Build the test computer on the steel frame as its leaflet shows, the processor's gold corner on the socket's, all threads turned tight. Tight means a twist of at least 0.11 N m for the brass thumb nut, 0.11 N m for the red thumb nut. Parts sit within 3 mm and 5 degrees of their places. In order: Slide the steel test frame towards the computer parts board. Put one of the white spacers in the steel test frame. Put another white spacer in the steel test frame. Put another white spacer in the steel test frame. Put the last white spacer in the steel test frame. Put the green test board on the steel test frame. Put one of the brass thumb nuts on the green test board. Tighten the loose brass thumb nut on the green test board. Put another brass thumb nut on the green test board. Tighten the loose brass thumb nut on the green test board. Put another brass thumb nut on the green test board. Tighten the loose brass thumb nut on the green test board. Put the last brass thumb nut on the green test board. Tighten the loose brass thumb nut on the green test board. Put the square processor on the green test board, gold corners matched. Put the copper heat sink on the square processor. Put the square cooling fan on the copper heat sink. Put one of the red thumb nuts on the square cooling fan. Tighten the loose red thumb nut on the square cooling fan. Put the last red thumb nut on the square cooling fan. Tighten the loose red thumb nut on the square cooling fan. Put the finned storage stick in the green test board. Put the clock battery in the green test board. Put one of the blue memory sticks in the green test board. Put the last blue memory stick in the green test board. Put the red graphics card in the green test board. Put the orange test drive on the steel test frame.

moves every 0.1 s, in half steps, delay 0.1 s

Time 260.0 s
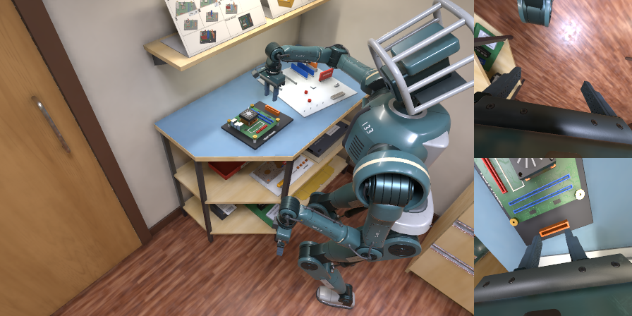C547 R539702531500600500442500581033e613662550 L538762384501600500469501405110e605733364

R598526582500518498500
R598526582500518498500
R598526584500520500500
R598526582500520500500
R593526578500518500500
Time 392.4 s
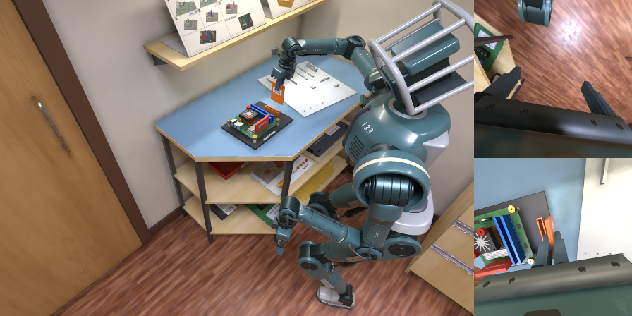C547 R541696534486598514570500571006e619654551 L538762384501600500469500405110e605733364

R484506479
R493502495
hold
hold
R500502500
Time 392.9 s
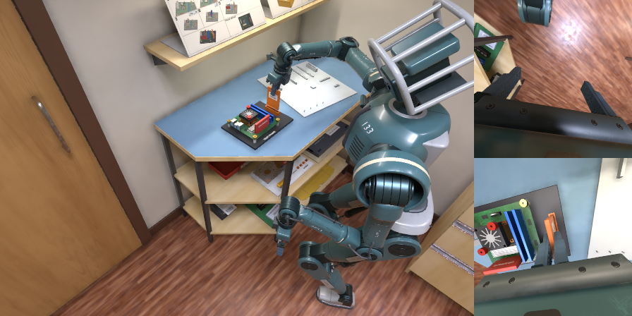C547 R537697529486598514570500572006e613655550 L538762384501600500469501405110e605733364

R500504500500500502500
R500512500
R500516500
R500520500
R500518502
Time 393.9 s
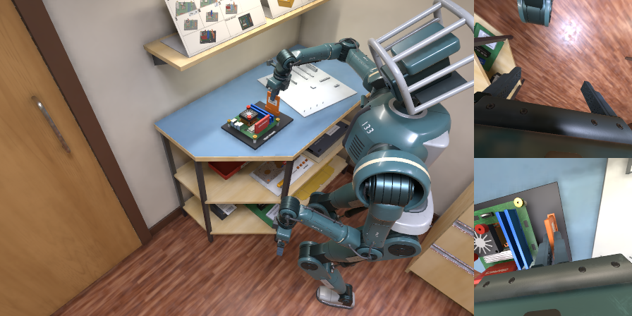C547 R537705529485598514570500572006e614656550 L538762384501600500469501405110e605733364

R498520500
R498522500
R498520500
R498508500
R498498500
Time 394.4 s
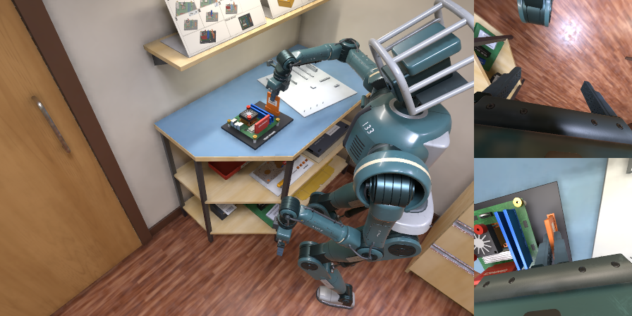C547 R537705529485598514570500572006e614657550 L538762384501600500469501405110e605733364

R498496500
R498494500
hold
hold
R500500500
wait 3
R500500500500500500512
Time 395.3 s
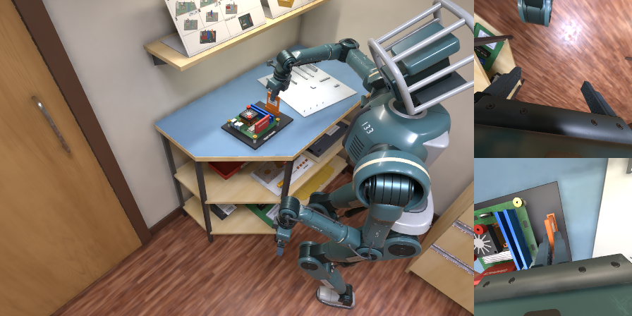C547 R537705529485598514570500572006e614657550 L538762384501600500469501405110e605733364

hold
hold
hold
R500492500
R500476500
R498454500
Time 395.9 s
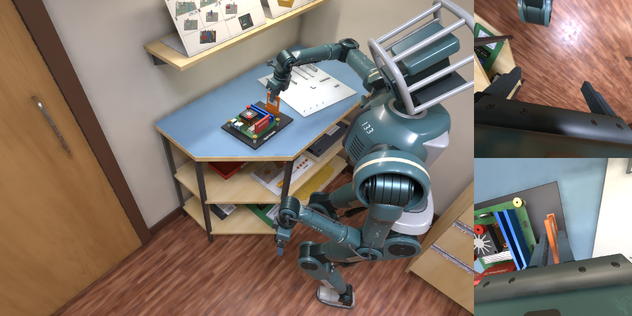C547 R537704529485598514570500572018e614656550 L538762384501600500469501405110e605733364

R500438500
R506426495
R519414488
R542422474495500494500
R570450457489500487500
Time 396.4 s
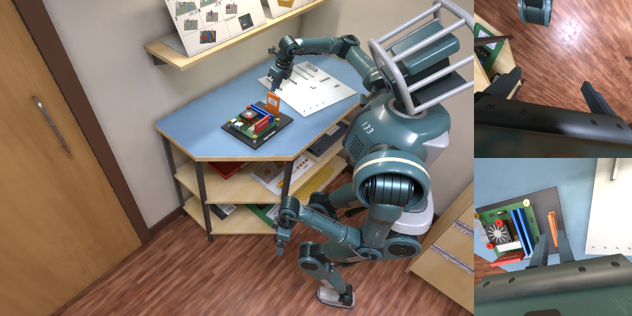C547 R539685527485598514570500572018e614651550 L538762384501600500469501405110e605733364

R586484448482500482540
R584504450482500482540
R571514459487500485540
R551518469491500491540
R532516481493500495533
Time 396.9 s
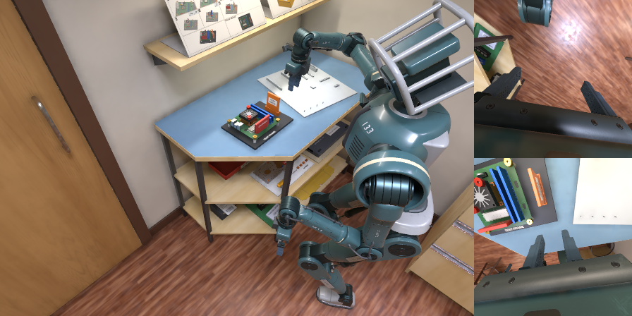C547 R559683516498600502570500572041e622651551 L538762384501600500469501405110e605733364

R515510491
hold
R500502498500500498500
hold
R500500500
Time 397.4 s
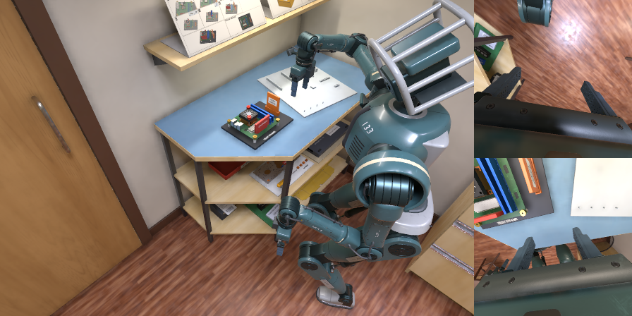C547 R561684514500600500570500572070e623652551 L538762384501600500469501405110e605733364

hold
hold
hold
hold
hold
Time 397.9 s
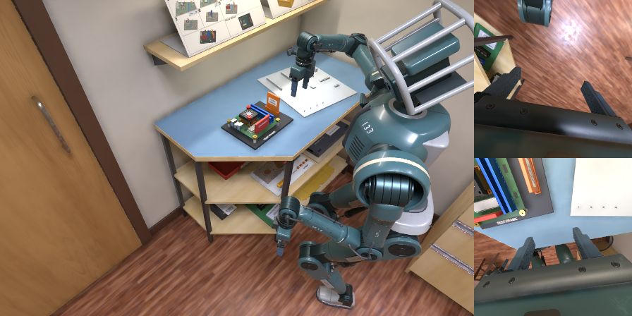C547 R561684514500600500570500572070e623652551 L538762384501600500469501405110e605733364

hold
hold
hold
hold
hold
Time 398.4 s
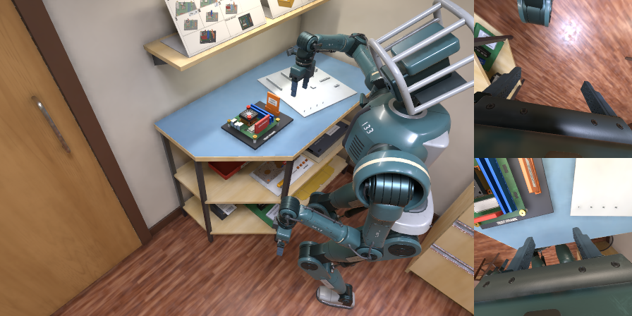C547 R561684514500600500570500572070e623652551 L538762384501600500469501405110e605733364

done
